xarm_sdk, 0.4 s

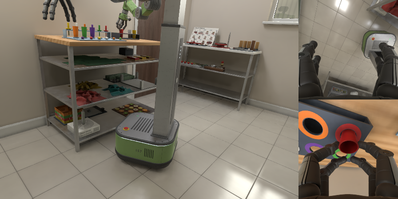R 518 -543 958, 33 -8 -94, 24 97 0, 34, tips 18 -23 147, 18 26 146, -18 11 143, -18 -11 143. L 333 504 987, 0 0 -100, 0 -100 0, 126, tips 18 74 147, 18 -74 147, -18 -74 147, -18 74 147. Base. Camera -342 1299 962, 25 -91 -34, -95 -29 7
right.set_servo_cartesian([518.2, -543.3, 958.1, 180.0, 20.0, 166.1])
right.set_gripper_position(226)
right.move_thumb(18.4, -23.5, 146.6)
right.move_index(18.4, 26.1, 146.3)
right.move_middle(-18.4, 11.5, 142.8)
right.move_ring(-18.4, -11.1, 142.7)
left.set_servo_cartesian([332.8, 503.9, 987.1, 180.0, 0.1, 0.0])
left.set_gripper_position(850)
left.move_thumb(18.4, 74.0, 146.6)
left.move_index(18.4, -74.1, 146.5)
left.move_middle(-18.4, -74.1, 146.5)
left.move_ring(-18.4, 74.1, 146.5)
base.move(0.0, 0.0, 0.0)

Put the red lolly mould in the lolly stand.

right.set_servo_cartesian([518.2, -543.4, 956.3, 180.0, 20.0, 166.1])
right.set_gripper_position(255)
right.move_thumb(18.4, -26.3, 146.7)
right.move_index(18.4, 29.1, 146.4)
right.move_middle(-18.4, 14.5, 142.8)
right.move_ring(-18.4, -14.1, 142.7)
left.set_servo_cartesian([332.8, 504.0, 987.0, 180.0, 0.1, 0.0])
base.move(-0.2, 0.0, 0.0)
